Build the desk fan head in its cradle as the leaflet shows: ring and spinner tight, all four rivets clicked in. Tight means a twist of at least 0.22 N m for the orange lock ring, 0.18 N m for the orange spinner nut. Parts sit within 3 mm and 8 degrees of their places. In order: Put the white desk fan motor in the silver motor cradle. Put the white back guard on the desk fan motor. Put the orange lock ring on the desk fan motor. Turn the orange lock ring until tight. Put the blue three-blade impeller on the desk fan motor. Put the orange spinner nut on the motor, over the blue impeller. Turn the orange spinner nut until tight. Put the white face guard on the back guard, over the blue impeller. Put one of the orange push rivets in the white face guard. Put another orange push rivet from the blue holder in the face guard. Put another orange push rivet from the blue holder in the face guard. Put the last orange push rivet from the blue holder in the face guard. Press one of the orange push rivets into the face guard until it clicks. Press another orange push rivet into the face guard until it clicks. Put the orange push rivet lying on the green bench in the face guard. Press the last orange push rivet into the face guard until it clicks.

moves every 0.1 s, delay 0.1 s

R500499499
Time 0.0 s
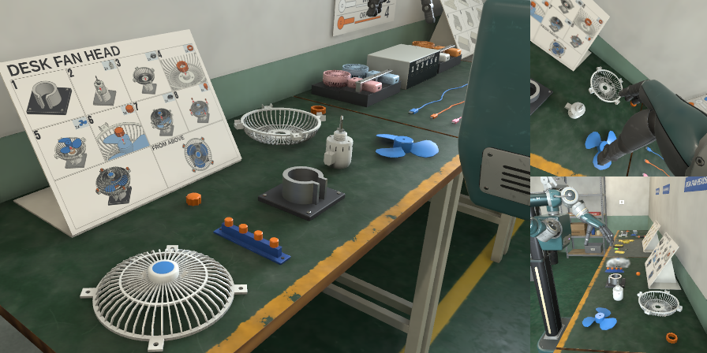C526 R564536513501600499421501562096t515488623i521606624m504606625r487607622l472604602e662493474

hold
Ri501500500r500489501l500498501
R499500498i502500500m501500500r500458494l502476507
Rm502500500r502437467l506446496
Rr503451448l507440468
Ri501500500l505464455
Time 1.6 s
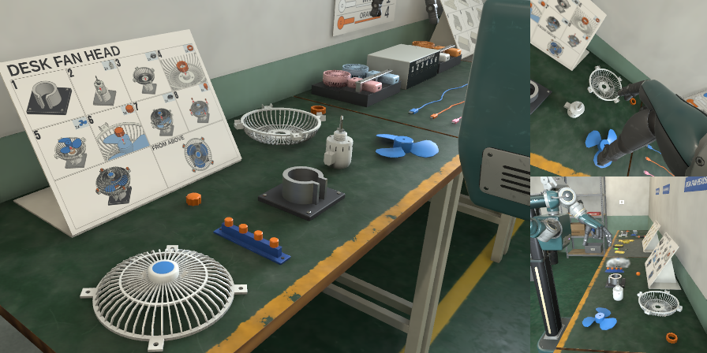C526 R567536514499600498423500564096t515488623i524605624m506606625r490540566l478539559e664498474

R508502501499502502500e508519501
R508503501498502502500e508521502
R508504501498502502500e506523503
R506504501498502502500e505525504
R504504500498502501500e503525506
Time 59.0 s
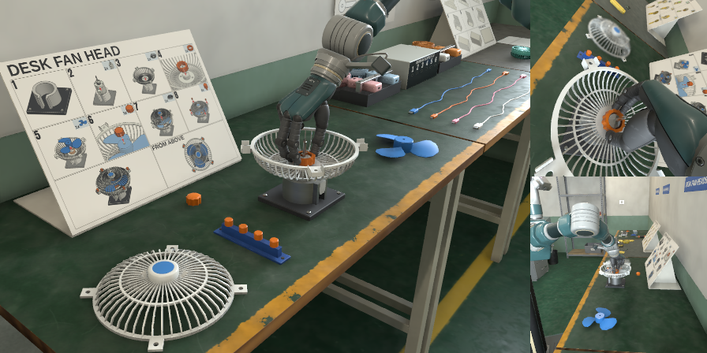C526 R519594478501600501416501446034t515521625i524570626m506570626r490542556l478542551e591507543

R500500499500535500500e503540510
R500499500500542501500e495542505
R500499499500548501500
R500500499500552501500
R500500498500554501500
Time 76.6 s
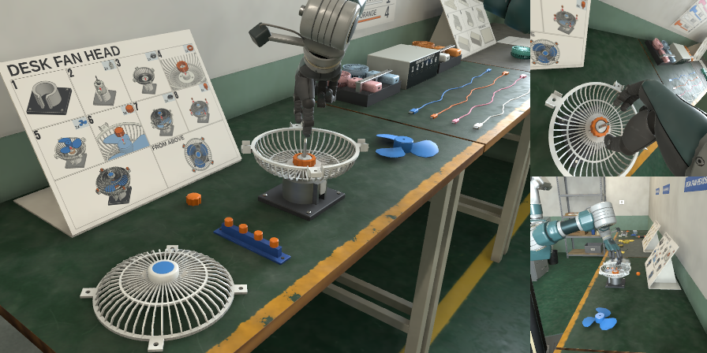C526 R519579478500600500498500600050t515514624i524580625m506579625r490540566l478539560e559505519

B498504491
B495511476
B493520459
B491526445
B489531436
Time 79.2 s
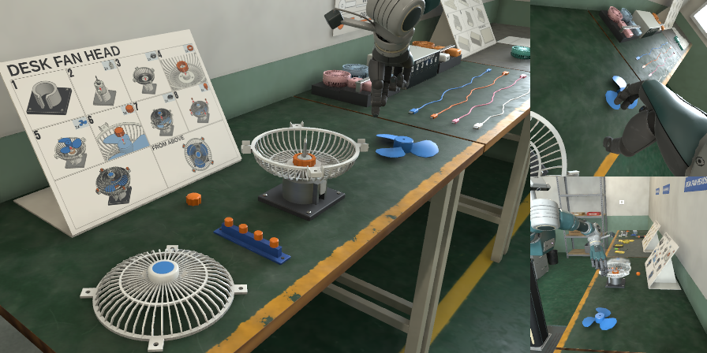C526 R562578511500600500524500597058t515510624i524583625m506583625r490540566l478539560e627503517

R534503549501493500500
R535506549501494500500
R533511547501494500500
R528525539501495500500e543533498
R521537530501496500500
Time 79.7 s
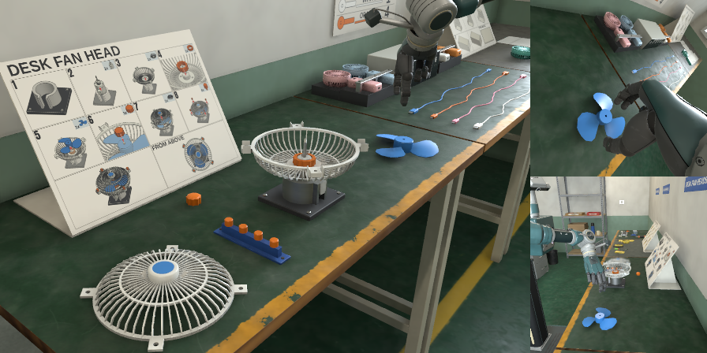C526 R578583535500600500513500599058t515510624i524583625m506583625r490540566l478539560e657515518

R512538517
R504530506501499500500e503518501
R500517500
R500506498
hold
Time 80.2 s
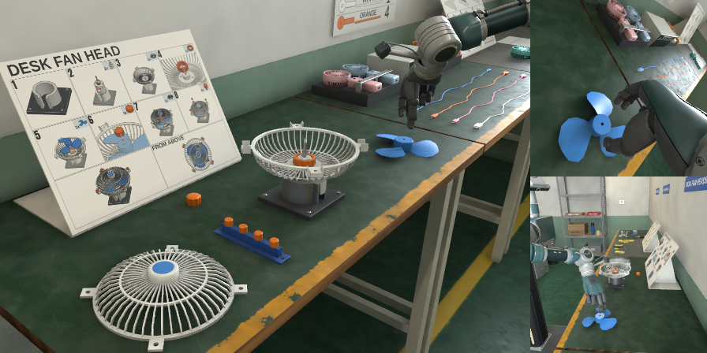C526 R583598541500600500510500600058t515510624i524583625m506583625r490540566l478539560e659523518

hold
R500507499
R499515500
R499521500
R500523499
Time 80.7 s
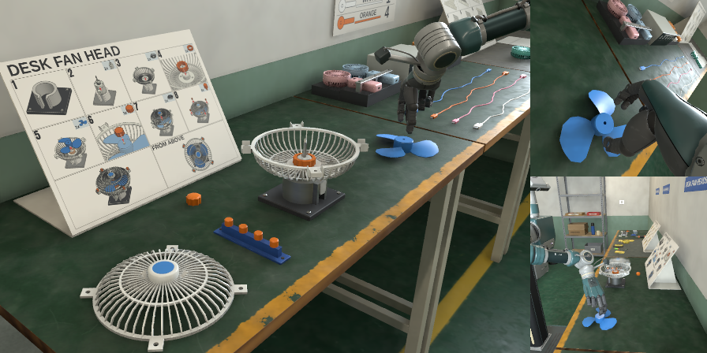C526 R583602541500600500510500600058t515510624i524583625m506583625r490540566l478539560e658525519

R500521499
R500515498
R500507498
R501502499
hold
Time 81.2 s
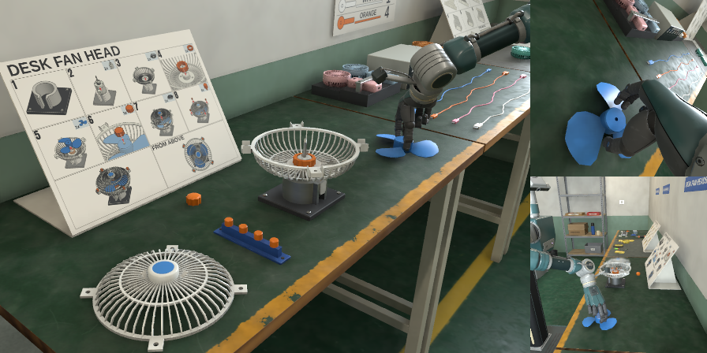C526 R583611541500600500510500600058t515510624i524583625m506583625r490540566l478539560e656527519

R500499499
hold
hold
hold
R499499499
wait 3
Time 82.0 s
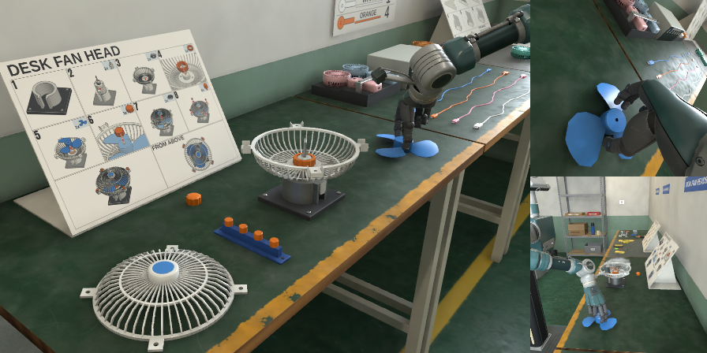C526 R582611541500600500510500600058t515510624i524583625m506583625r490540566l478539560e655527519

Rt500506500i500495500m500495500
hold
Rt500506500i500495500m500495500
Rt500504500i500495500m500495500
Rt500504500i500495500m500495500
Rt500503500i500495500m500495500
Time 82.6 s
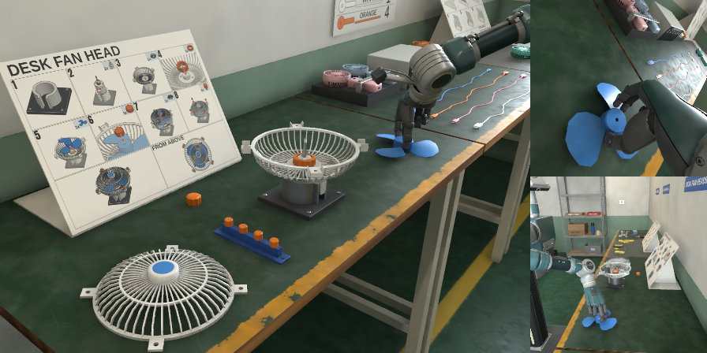C526 R582611541500600500510500600041t515519624i524575625m506574625r490540566l478539560e655527519

Rt500503500i500495500m500495500
Rt500504500i500495500m500495500
R500499498499500500500t500499500i500495500m500499500
Rt501500500i499499500m500499499
Rt501509499i499497499m500495498r500500499l501500499
Rt501518497i499493498m500491497r500500497l501500497
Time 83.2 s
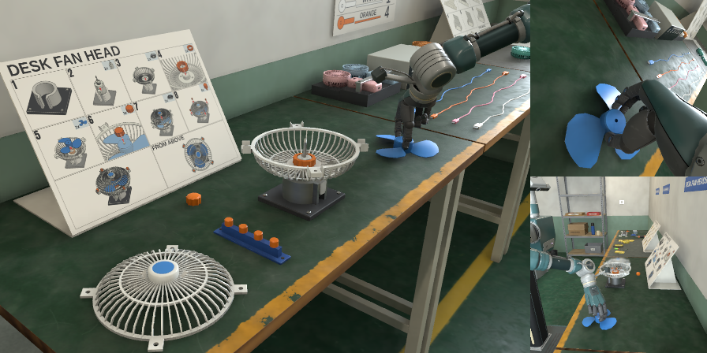C526 R582610541500600500510500600038t515518624i524571626m506571625r490540566l478539560e655527519

Rt501523495i499490498m500489497
Rt500515497i499493499m500492498r500500497l501500497
Rr500500497
R501500499t501514497r500500497l501501498
Rr500500497l500500498
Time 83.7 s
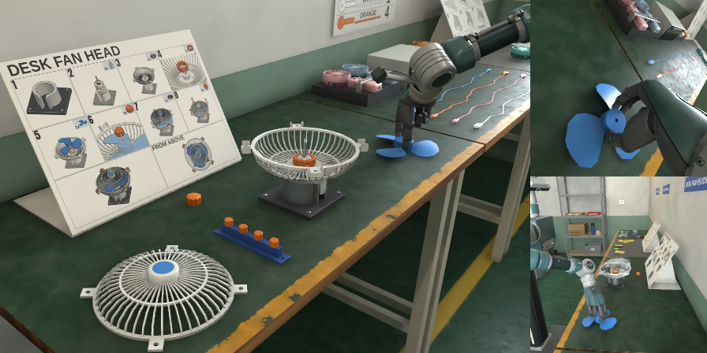C526 R582610541500600500510500600035t515520624i524570625m506571625r490540561l479539555e656527519

hold
Rr500501497l500500498
hold
R500498499t501517496i499493498m500491497
R500486499t501519496i499492498m500490497r499501499l500501499
R499470498t501517496i499493498m500491497e509489498
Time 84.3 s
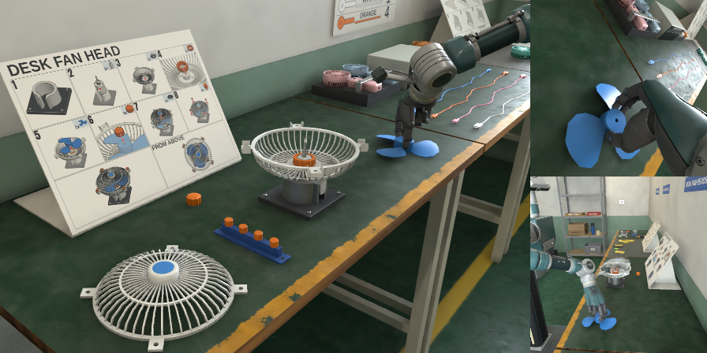C526 R583609541500600499510501600035t515521624i524570625m506571625r490541557l479540552e656527519

R497453496t501514497i499494499m500492498r500501499l500501499e510485497
R495444492r500501499l500501499e508485496
R489442486501498500500t501515497i499493499e502486498
R482445480500497500500t501518496i499492498m499490497r500502499e492482500
R473455471500496500500t501520495i499491497m499489496l500501500e478479503
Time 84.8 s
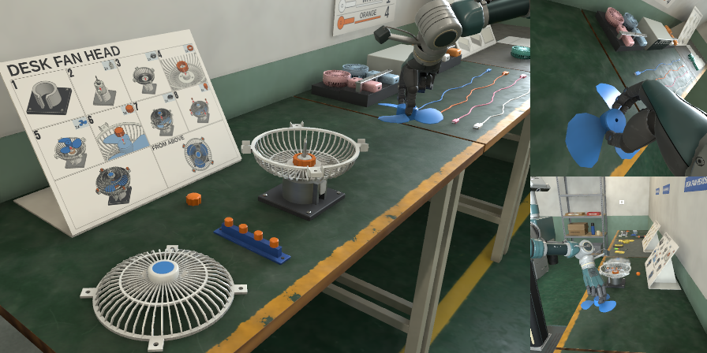C526 R578581536499600500507500600035t515521624i524570625m506571626r490542556l478541551e658518518

R465466464500495500500t501521495i499490498e466479503
R460479458500495500500t501518496i499492498m500491497
R458489456500494499500t501520495m500490496
R458494455500494499500t501521495i499491498
R458495454500494500500e447488495
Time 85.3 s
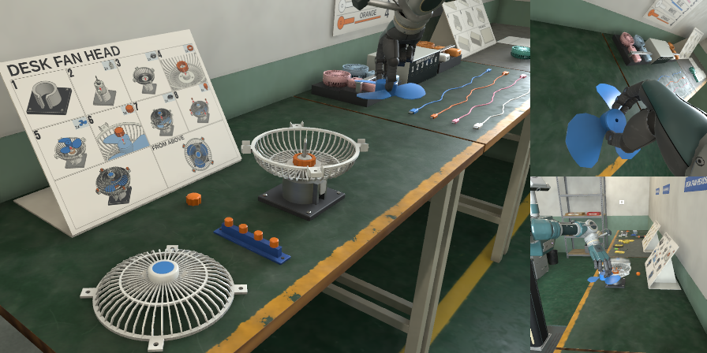C526 R559570518500600500498500600034t515521624i524570625m506570625r490543556l478542551e633509519

R458496454500494501500e447488491
R457497454500494501500e446492487
R458499454499494500500e447496484
R458500455499494500500e449498481
R459504456500494500500e450502478
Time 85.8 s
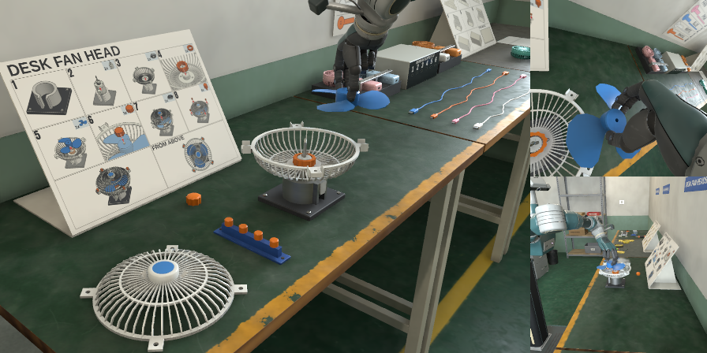C526 R535569494500600500487500599034t514521624i524570625m506571625r490543556l478542551e603504512

R462510459500494500500e454506477
R472515470500496501500e467509483
R484518482500498501500e480510490
R494513492
Rt501514497i499494499m500493498
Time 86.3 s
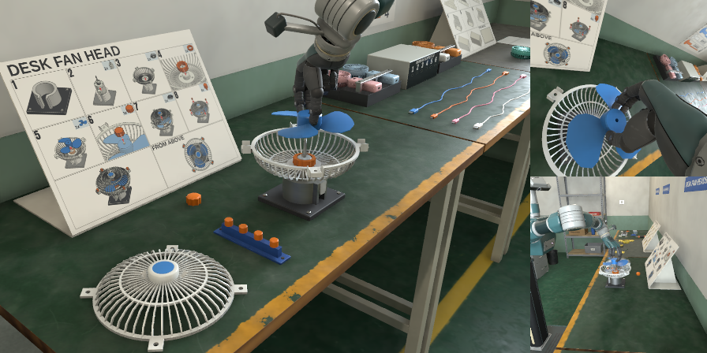C526 R520577478500600500480500598034t514521624i524570625m506571625r490543556l478542551e587508504

hold
hold
R499505498501500501500
R498511498501501502500
R499514498
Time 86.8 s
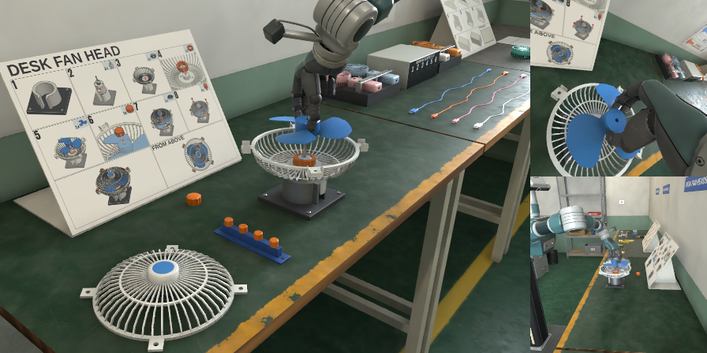C526 R519579478499600501481499598035t514521624i524570625m506571625r490543556l478542551e586510503

R500514499
R501513499
R500511498
R500507498
hold
